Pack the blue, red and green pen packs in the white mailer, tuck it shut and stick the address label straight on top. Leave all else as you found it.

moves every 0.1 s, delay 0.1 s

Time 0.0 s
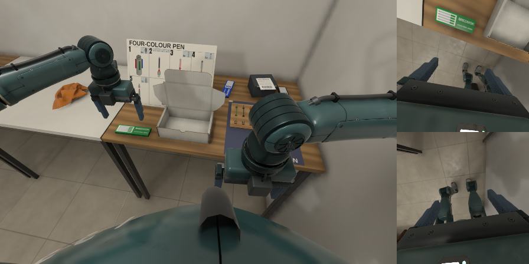C549 R528598288500600500600500492110e603547294 L441605356501600500600499493110e395551295

hold
R500501500
R500503500
R500505500e500505500 L500499500e500503500
R500508500e500509500 Le500506500
R500510500e500511500 Le500507501
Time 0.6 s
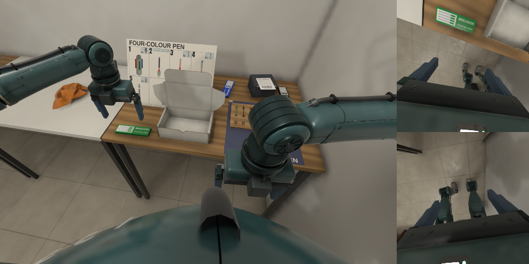C549 R528599288500600499600500492110e603548294 L441604356501600500600499493110e395551295

R500512500e500512500 Le499508501
R500514500e500514500 Le500509501
R500516500e500516500 Le500509501
R500517500e500517500 Le500510501
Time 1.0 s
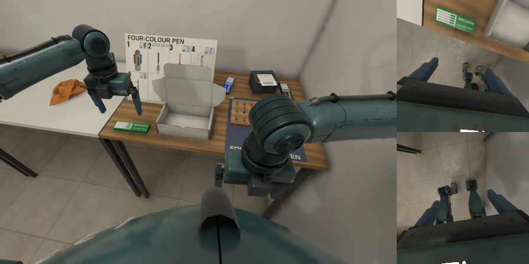C549 R528599288500600499600500492110e603548294 L441599356501600500600499493110e394549296

R500519500e500519500 Le500512501
R500520500e500519500 Le501512502
R500521500e500520500 Le501512502
R500521500e500521500 Le501512502
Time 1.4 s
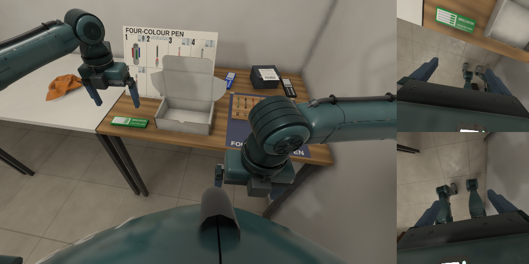C549 R528599288500600499600500492110e603548294 L441591356501600500600499493110e395546296

R500521500e500521500 Le502513502
R500521500e500521500 Le502513502
R500520500e500521500 Le502512502
R500519500e500520500 Le502512502
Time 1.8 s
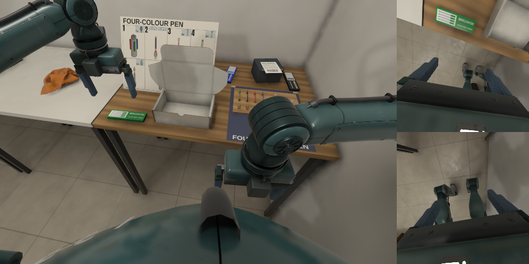C549 R528600288500600499600500492110e603548294 L441581356501600501600499493110e395542297

R500518500e500518500 Le502512502
R500517500e500517500 L500501500e502511502
R500515500e500516500 Le502510502
R500513500e500514500 Le503509501
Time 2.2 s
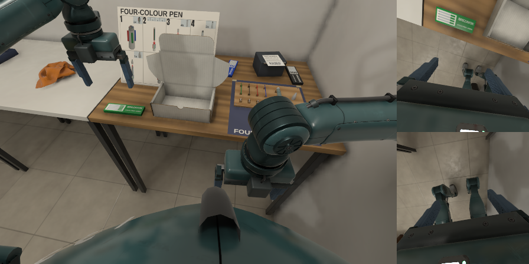C549 R528600288500600499600500492110e603549294 L441572356501600500600499493110e396539298

R500511500e500511500 Le503507501
R500508500e500509500 Le502505501
R500505500
R500504500e500503500 L500501500e501502500
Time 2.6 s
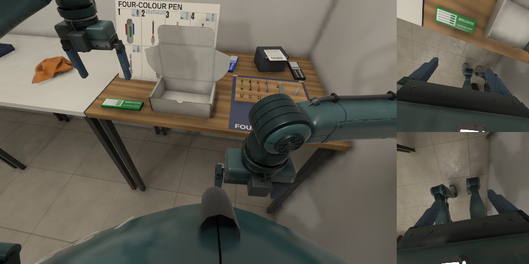C549 R528599288500600500600500492110e603548294 L441567356501600500600499493110e397536298

R500502500
hold
hold
hold
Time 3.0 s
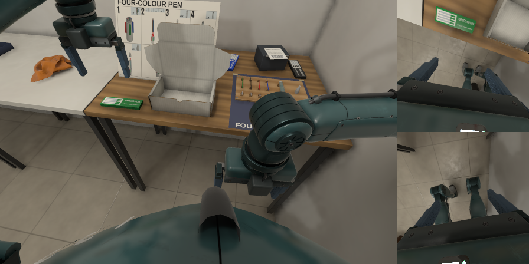C549 R528598288500600499600500492110e603547294 L441566356501600500600499493110e397536298

L499507506500489500460e501496501
L497513512500478500460e502496501
L495517517500470500461e506501505
L494519520500464500500e507506505
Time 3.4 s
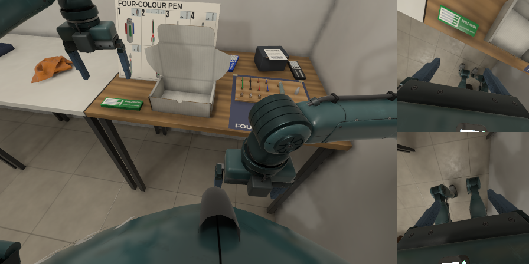C549 R528599288500600500600500492110e603547294 L441569358500600500600499509099e398535299

L494520521500462500500
L494522521500462500500
L494521522501462500500
L494521521501461501500
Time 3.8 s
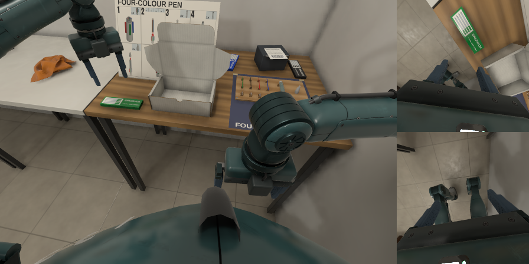C549 R528598288500600500600500492110e603547294 L438578367501600500579500561069e402537302

L494521521500462501500
L495519520500464500500
L496516517501470500500e513502507
L496512512500478500500
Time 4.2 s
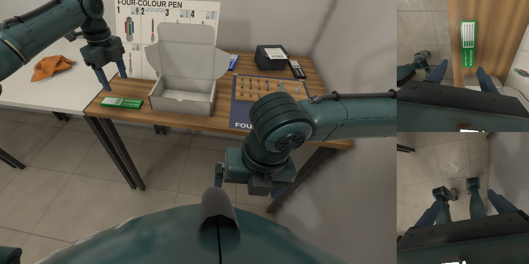C549 R528598288500600500600500492110e603547294 L435587376500600500533500595069e409541306

L498506506500488500500
hold
hold
hold
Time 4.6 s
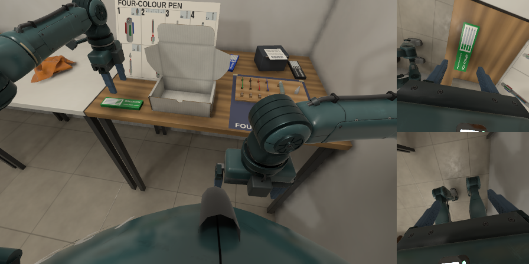C549 R528599288500600499600500492110e603547294 L434591380500600499512500599069e412542308

L496510502
L493520504500501500500
L492525505
L493525504501501501500
